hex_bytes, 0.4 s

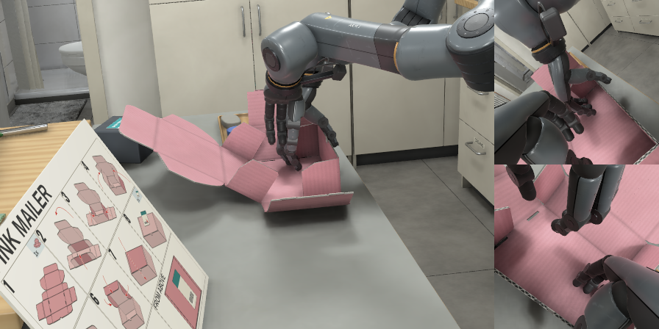R 104 501 1412, 46 89 2, -88 46 -7, 70, tips 17 8 125, 28 94 125, 6 95 125, -17 93 121. L 49 441 1296, -5 100 -1, 7 -1 -100, 34, tips 17 -22 124, 26 -72 124, 6 -72 124, -15 -73 121. Base. Camera 1321, -2 35 94, 100 7 0

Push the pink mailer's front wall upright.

7FC80985083380080436D7FE75A7F880D85A7FC8008258038008008007669777DD81F4D7846A5F800800800800800800800800800800800800800800800
